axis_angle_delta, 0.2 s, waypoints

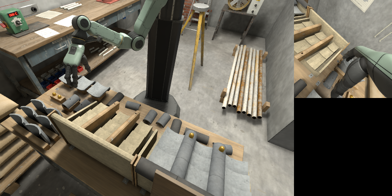R 586 -344 259, 4 0 -100, 100 -8 4, 115, tips 19 -13 147, 30 125 149, 8 126 150, -13 48 80. Base. Camera 1148 126 788, -68 -13 -72, -22 97 3

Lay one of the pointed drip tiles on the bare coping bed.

position: -2.8 -3.6 -2.6; rotation: -0.78 0.11 -0.62 0.3; thumb: 0.0 0.0 0.0; index: 0.0 0.0 0.0; ring: 0.0 0.0 0.1
